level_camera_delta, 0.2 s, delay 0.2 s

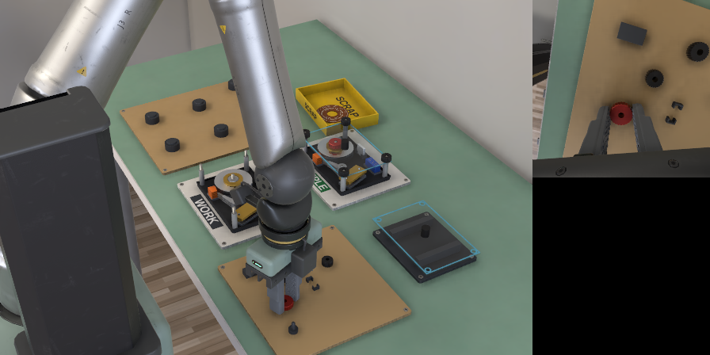R 13 837 822, 0 100 0, 66 0 75, 24. Base. Camera 1657, -1 60 80, 100 2 0

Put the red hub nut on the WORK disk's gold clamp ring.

R499479503500440500492
